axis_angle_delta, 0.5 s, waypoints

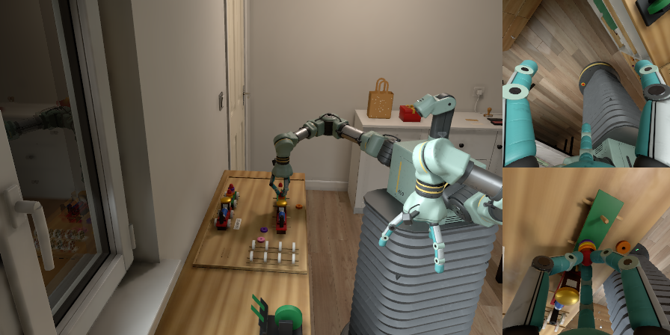R 421 -459 875, 1 0 -100, -91 41 -1, 12, tips 0 -13 145, 13 7 145, -11 7 144. L 361 400 1131, 0 0 -100, 85 -52 0, 142, tips 0 82 147, 71 -41 147, -71 -41 147. Base. Camera 965 1107 1697, -23 -89 -39, -97 25 0

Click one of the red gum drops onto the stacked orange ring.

right position: -0.1 0.0 -1.6; rotation: 0.23 0.97 0.11 0.6; gripper: 0.0; thumb: 0.0 1.2 -0.6; index: -1.8 -1.0 -1.1; middle: 1.6 -1.0 -1.0
left position: 0.2 0.0 0.0; rotation: 0.48 0.88 -0.02 0.2
base: 0.0 0.0 0.0
